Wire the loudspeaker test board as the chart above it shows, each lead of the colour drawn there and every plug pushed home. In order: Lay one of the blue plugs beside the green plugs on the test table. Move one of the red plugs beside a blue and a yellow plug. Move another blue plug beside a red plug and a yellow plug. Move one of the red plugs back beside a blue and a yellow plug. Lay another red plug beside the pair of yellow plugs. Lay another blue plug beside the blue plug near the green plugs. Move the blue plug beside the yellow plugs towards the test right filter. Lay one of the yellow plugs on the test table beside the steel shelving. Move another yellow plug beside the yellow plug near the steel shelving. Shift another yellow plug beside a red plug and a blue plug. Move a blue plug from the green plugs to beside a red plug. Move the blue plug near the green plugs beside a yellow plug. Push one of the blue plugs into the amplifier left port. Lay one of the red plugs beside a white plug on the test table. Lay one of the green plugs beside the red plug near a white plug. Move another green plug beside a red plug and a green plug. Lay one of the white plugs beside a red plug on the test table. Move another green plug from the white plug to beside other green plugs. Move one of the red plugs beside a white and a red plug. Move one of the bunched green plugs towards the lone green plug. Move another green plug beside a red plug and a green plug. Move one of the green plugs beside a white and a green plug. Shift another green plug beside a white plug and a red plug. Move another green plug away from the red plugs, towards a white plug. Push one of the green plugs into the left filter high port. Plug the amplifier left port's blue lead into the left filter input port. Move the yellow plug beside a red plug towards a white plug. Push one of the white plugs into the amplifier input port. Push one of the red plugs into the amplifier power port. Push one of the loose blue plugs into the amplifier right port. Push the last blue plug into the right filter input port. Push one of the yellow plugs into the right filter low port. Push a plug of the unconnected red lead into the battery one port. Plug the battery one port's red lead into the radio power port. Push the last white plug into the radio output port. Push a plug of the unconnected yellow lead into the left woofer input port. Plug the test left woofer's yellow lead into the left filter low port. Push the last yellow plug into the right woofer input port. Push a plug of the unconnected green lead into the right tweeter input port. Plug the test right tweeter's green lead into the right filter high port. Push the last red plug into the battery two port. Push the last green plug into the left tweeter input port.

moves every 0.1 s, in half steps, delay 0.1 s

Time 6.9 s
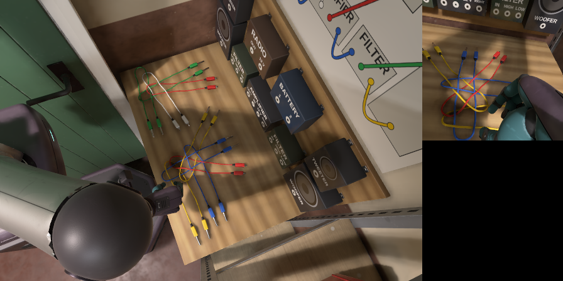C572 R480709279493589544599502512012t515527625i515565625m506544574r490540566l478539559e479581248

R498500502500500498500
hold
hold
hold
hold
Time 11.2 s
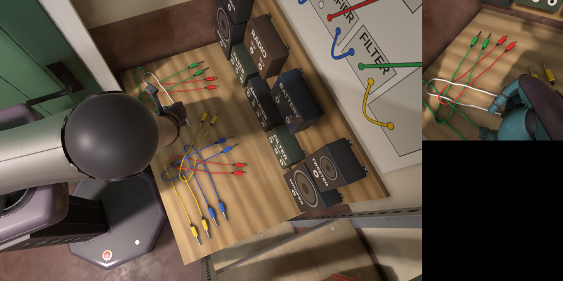C572 R472704339442576531577536553012t515527625i515565625m506544575r490540566l478539559e479575272

R524492483474540517500
R522492484473540513500
R522494484472542508500
R522492484471542504500
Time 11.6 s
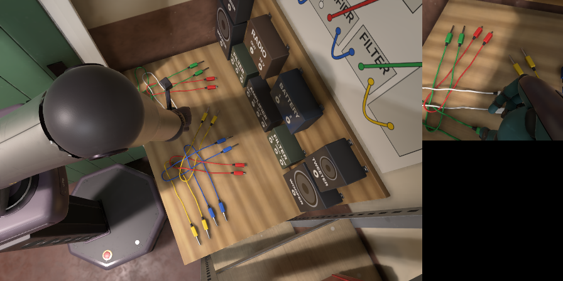C572 R477703336442574533581550531012t515527625i515565625m506544575r490540566l478539559e475569280

R522494482469542500500
R520494484470542496500
R520494484471542492500
R520494484471542490500
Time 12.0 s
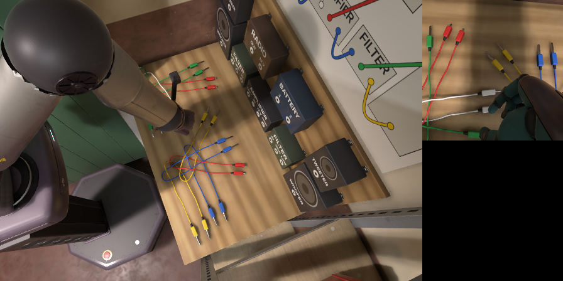C572 R480702333448579533584554504012t515527625i515565625m506544575r490540566l478539559e466563296

R520496484472542486500
R520496484473542482500
R518496483476540479500
R518498483476540477500
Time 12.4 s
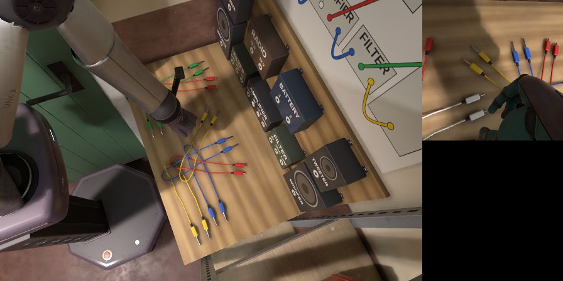C572 R484702331461586531585547477012t515527625i515565625m506544575r490540566l478539559e452561315

R518498481479540475500
R518500483481540474500
R520498482484540470500
R520500482486538469500
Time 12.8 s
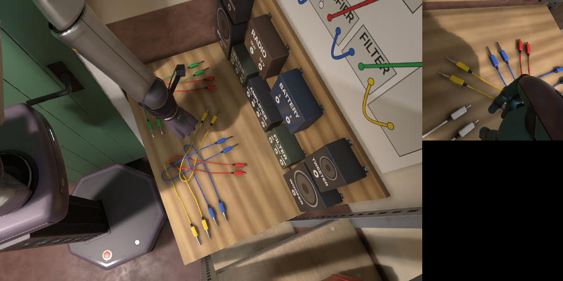C572 R488702328478594527583533454012t515527625i515565625m506544575r490540566l478539559e435567334

R522502480488538467500
R498498502500500500500
R500496500
hold
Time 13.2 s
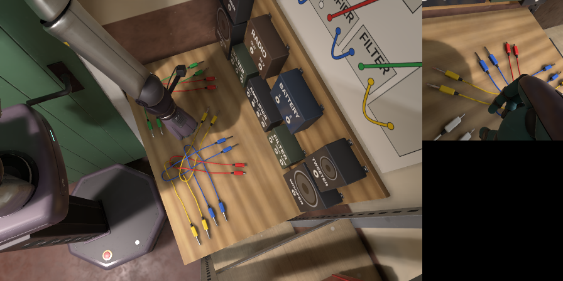C572 R490703327486596525580526446012t515527625i515566625m506544575r490540566l478539559e427572341

hold
R496500501500500500500
hold
R496502499500502498500
R501508494499504496500
R507516487498508491500e528506494
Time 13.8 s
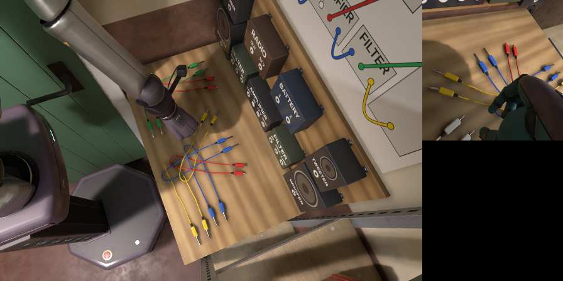C572 R490702327487596526580525445012t515527625i515566625m506544575r490540566l478539559e427572341

R515526477497514487500
R523536468498520481500e561512482
R526538463499526475500e575516475
R529538461502530470500e587518467
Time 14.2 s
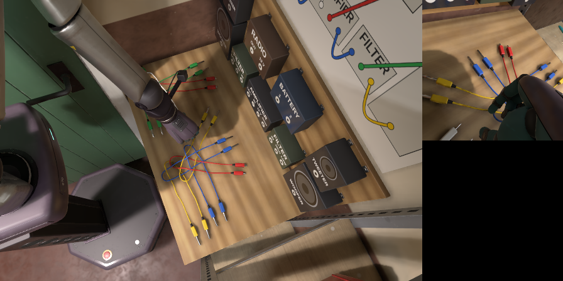C572 R493707324496597525577519439012t515527625i515566625m506544575r490540566l478539559e431574340

R528534465503532464500e592522462
R527526469508534461500e593526456
R525516477511534457500e594526450
R524506484515534458500e591526443
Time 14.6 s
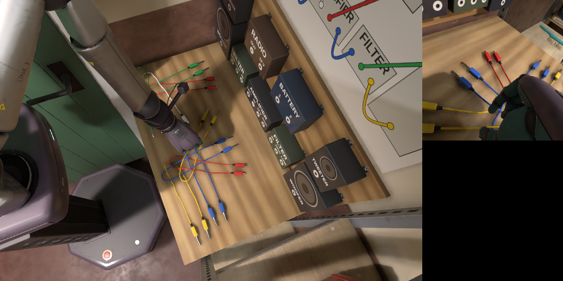C572 R498712319518595525568507427012t515527625i515566625m506544575r490540566l478539559e445577335

R522494492517532459500e586526440
R519486496518530461500e575524442
R517478497520528463500e565522444
R515476499519524469500e553518452
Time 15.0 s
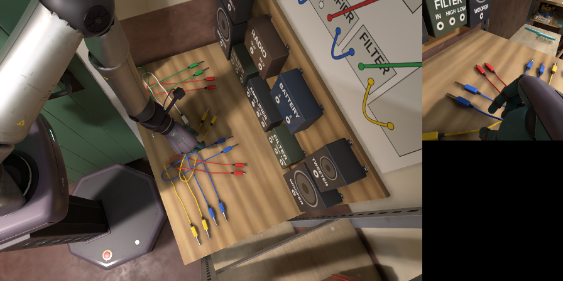C572 R503711318543586528555500416012t515527625i515566625m506544575r490540566l478539559e459581326

R511478498515518475500e541514461
R506484499e526510475
hold
R500496498503502496500
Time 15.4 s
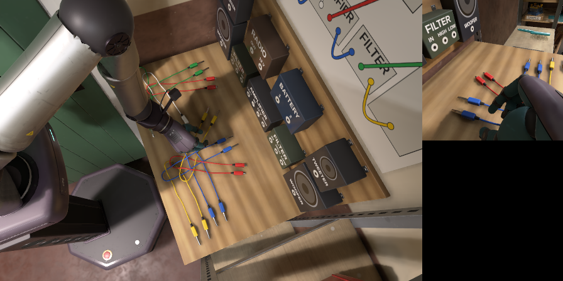C572 R505708318555578529547500412012t515527625i515566625m506544575r490540566l478539559e466583319

R500498498
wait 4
R499498496
hold
hold
R501498496
hold
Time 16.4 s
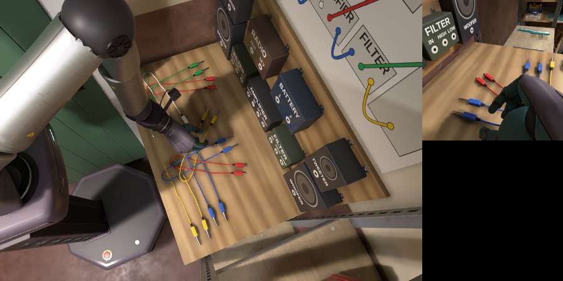C572 R505707318557577530546500411012t515527625i515566625m506544575r490540566l478539559e467583319

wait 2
R504504499
R513508499t500501500
R525518499500502500500
R539526500
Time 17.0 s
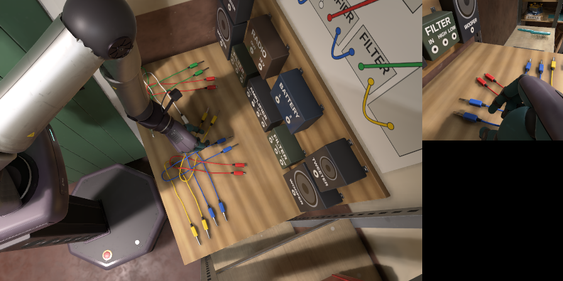C572 R506708318557577530546500411012t515528625i515566625m506544575r490540566l478539559e467583318

R549534500
R557540502500502498500
R555542501500502500500
R549542502
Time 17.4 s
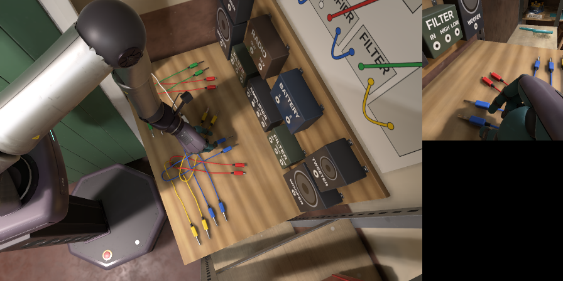C572 R514714318557577529545500411011t515528625i515566625m506544575r490540566l478539559e470588318

R535540501500502500500
R522538501
R510532500
R504524499
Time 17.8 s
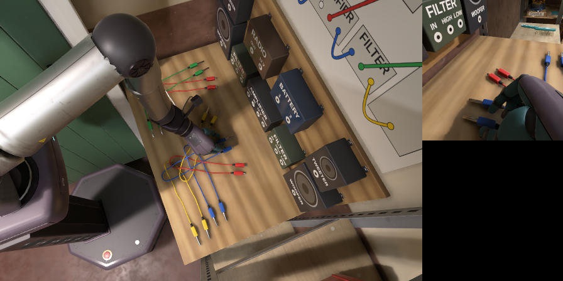C572 R520720319558577528544500410011t515528625i515566625m506544575r490540566l478539559e472595318

R500516500
R500510498
R500506498
R500506498
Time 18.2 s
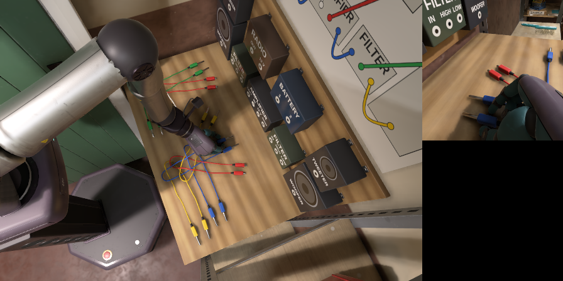C572 R520723319558577528544500410011t516529625i515565625m506544575r490540566l478539559e473598318

Rt499499500
Rt498499500
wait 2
R500502500t497499500
Rt498505500i500496500
hold
R498502498t499505500i500495500
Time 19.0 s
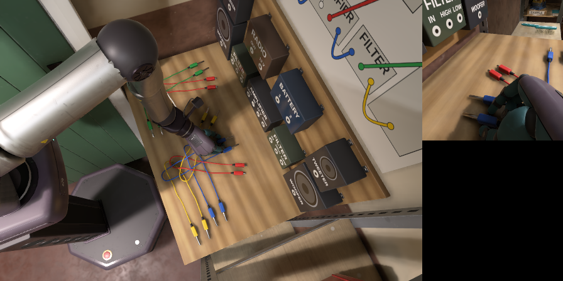C572 R520723319558577528544500410009t516530625i515564625m506544574r490540566l478539559e473598318

Rt499506500i501495500
Ri500495500
Rt498506499i500495500
Rt498505498i500496499
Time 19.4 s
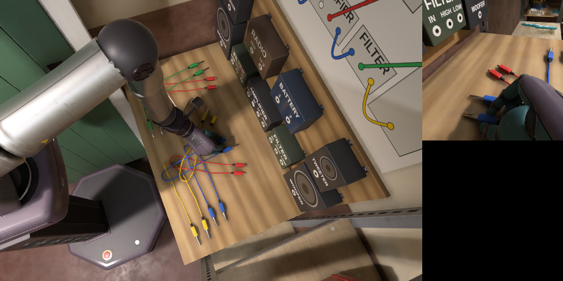C572 R520723319558577528544500410003t517533625i516559626m506544574r490540566l478539559e473598318

Rt499513496i502489496m500500497r500500498l501500498
Rt501520492i504482492r500500497
Rt501522491i504480491m500500497l501501497
R498500498t501523491i503480491m500500497r500500497
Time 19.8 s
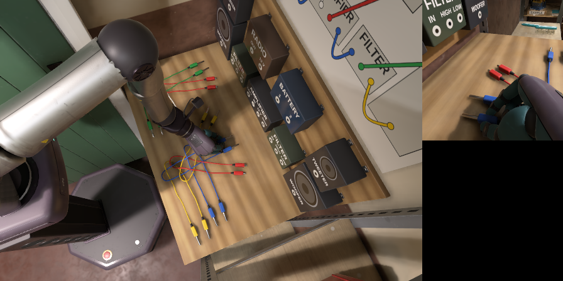C572 R520723319558577528544500410000t517536624i518558625m506544572r490540564l479539558e473598318

R498496498i501479491m500500497r500500497l501500497
R498490498m500500497l500500498
R496480497t500518494i499482493m500500497r500500497l500500498
R496470497t500512497i498488496m500500497l500500498
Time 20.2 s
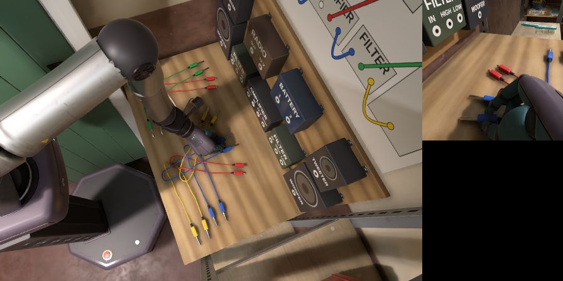C572 R520722319558577528544500410000t515536624i519558626m506544568r490540561l479540555e473598318

R495466495t501510497i499490496m500500497r500501497l500501498
R495468495m500500497l500501498
R495478495i502489497m500500497r500501498
Ri502489497m500501498r500501498l500501499
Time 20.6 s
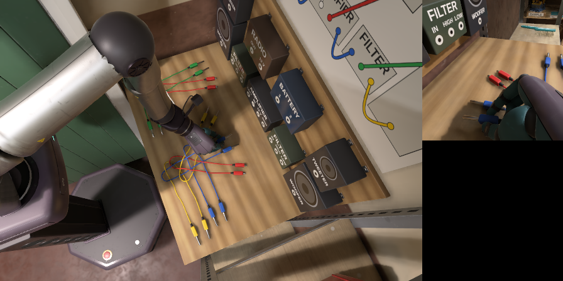C572 R520718319558577528544500410001t514536624i516559625m506544565r490541558l478541552e472594318

hold
hold
Rr499502499l500501499
hold
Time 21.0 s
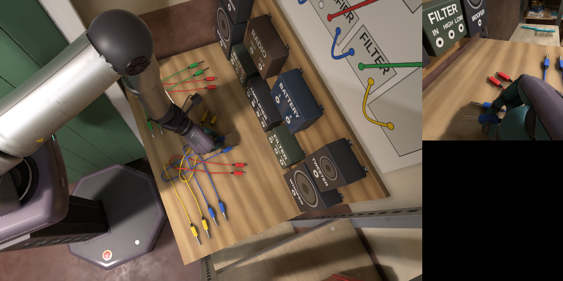C572 R519717319558577528544500410001t514536624i516559626m506545563r490542556l478542551e472592317

R498498498
R494496499500494500500
R487492501500488500500
R478488506500476500500
R470484508500464500500
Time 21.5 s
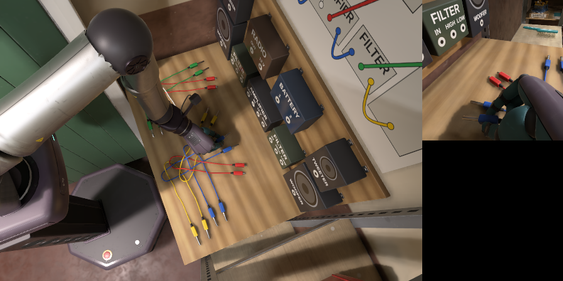C572 R518716319557577530547500412001t514536624i516559626m506545563r490543556l478542551e472592317

R461482510500454500500
R457480510502450500500
R456482507502448500500
R456484505502448500500
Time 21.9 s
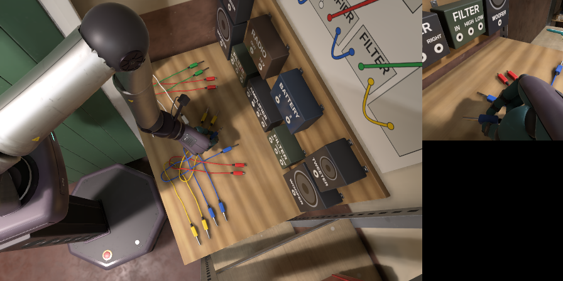C572 R513713321548577542566500425001t514536624i516559626m506545563r490543556l478542551e471589317

R456486503500446500500
R459488502500446500500
R461490500500446500500
R464490499502446500500t502513496i502486495
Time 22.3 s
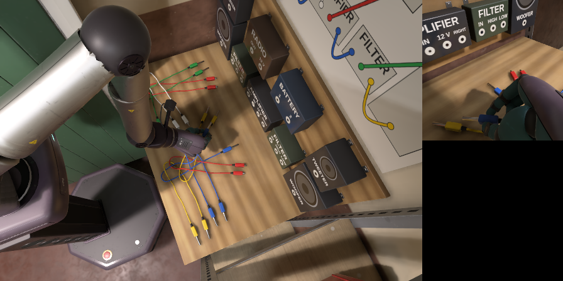C572 R506712323534577554585500447001t514536624i516559626m506545563r490543556l478542551e472587314

R464492495502446500500t502512497i502488496
R464492495502446500500
R467492493502446500500t502514495i502486495
R469494494502446500500t501512496i501488496m500500499e513502476
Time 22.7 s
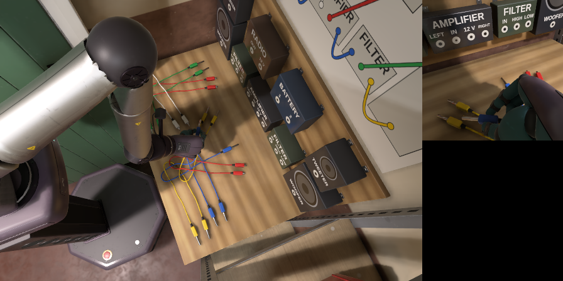C572 R500710323517577562596500473001t514536625i517559626m506545563r490543556l478542551e475587309

R471494494502446500500t502514495i502485495e513504476
R473496492500446500500t502512496i502488496
R473498492500446500500
R475498493500446500500t502511497i501489496
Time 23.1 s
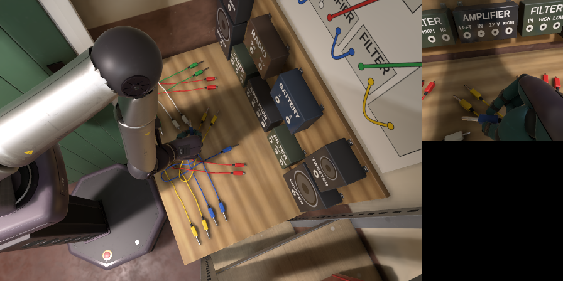C572 R495710322499577564600500502001t514536624i517559626m506545562r490543556l478542551e477588305

R475498493500446500500
R476500495500446500500t502512496i501488495
R477502493500446500500i501488496
R477502493500446500500t501511496i501489496e504512499
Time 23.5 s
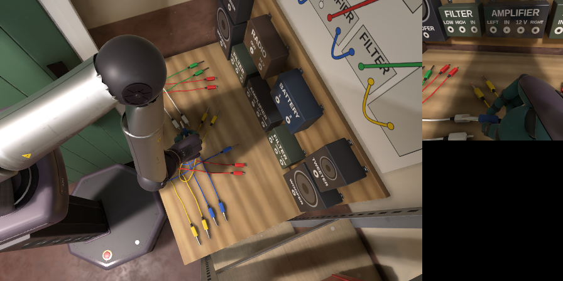C572 R490710322481577561595500530001t515536625i516559626m507545562r490543556l478542551e478588302

R477502493500446500500e504514503
R477504493500446500500e502516509
R478504496500446500500
R478506496500446500500
